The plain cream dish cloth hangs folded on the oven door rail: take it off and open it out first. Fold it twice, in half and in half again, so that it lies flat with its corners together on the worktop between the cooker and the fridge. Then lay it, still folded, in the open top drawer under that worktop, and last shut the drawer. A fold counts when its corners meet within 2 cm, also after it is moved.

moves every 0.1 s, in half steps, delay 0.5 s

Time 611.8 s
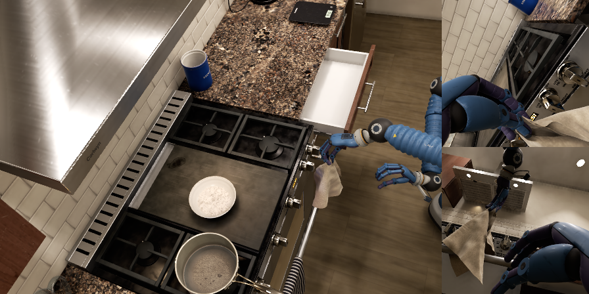C552 R610902482402515485480407532037t515515644i523567642m506567642r489568637e707889596 L553833472464592483588527461000t514463644i523450643m506448643r490456638e683769391

R520438501464494504500e508508492 L517440471e517468479
R518436499462494504500e509512488 L516438469e517470479
R516432497462496504500e507510484 L517434471e519470479
R516432499464496504500e505506482 L519434471e519470479
R516434499464494504500e505508482 L520436469e519472479
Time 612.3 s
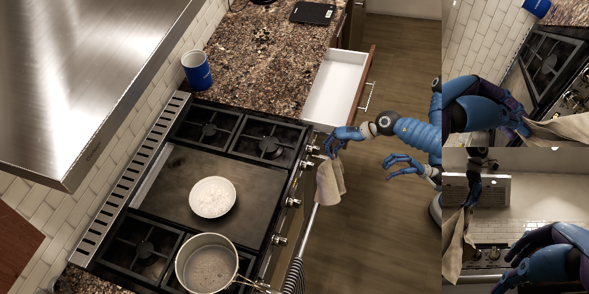C552 R616887484402508479482418554037t515515644i523567642m506567642r489568637e709890598 L554815465462591484588529462000t514463644i523450643m506448643r490456638e687758384

R516434497464494504500t500499500i500501500m500501500r500501500e503508480 L519436471500502500500e519472481
R512440495468494504500e499506480 L517448473500508498500
R506444496472494501500t500499500i500502500m500502500r500502500e497502482 L515458475500516496500
R504448496478492501500t500499500i500502500m500502500r500502500e495500486 L511468477500522496500
R502452494480492501500t500499500e493500490 L509472482500526496500
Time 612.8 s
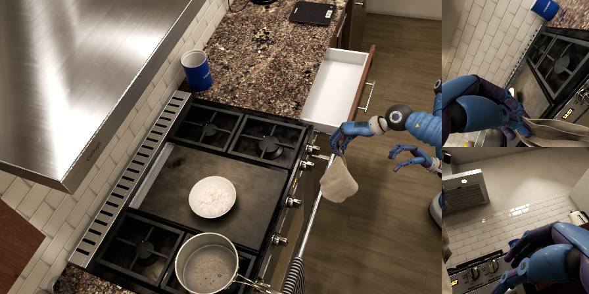C552 R620869484404497473480441578037t515515644i523567642m506567642r489568637e712891596 L558799457463591485588529462000t514463644i523450643m506448643r490456638e693749378

R502454494480492499500t500498500i500502500m500502500r500502500e491500488 L509476484500528494500
R500452496480490499500e491500488 L509474484502530494500
R498452496482490499500t500497500i500503500m500503500r500503500e491500488 L511476483502530494500
R498454494482492499500i500502500m500501500r500502500e489500487 L511476483500528494500
R500452494480492501500t500497500i500503500m500503500r500503500 L509474482500528494500
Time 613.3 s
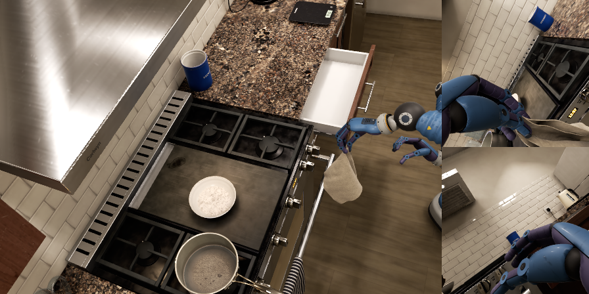C552 R622854483406488469475463589041t515514644i523569642m506570642r489570638e712892592 L562788451463592489582527450000t514463644i523450643m506448643r490456638e698742372

R500452496480490501500m500502500 L509474484502528494500
R498454496482490499500t500497500i500502500m500503500r500502500 L509476484502530494500
R498454496482492499500t500498499i500502500r500502500 L511476483500530496500
R500454494480492499500t500498499i500502500m500502500r500502500 L511476483500528496500
R500456494482492499500e485498483 L509476486500526496500
